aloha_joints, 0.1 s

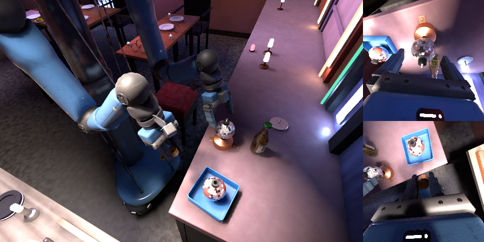R joints -12 14 124 -1 -114 -168, 522 -124 207, 38 7 -92, 0 -100 -8, 29. L joints -10 10 115 0 -102 0, 544 133 145, 39 -7 -92, 17 99 0, 94. Torso joints 800. Base. Camera 733 -319 659, -44 50 -74, 79 61 -5
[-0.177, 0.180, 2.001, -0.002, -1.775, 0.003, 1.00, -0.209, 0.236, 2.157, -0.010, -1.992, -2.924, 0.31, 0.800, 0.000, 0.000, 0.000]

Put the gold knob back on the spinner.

[-0.157, 0.162, 2.126, -0.004, -1.882, 0.008, 1.00, -0.309, 0.306, 2.055, -0.003, -1.991, -2.923, 0.00, 0.800, 0.000, 0.000, 0.000]
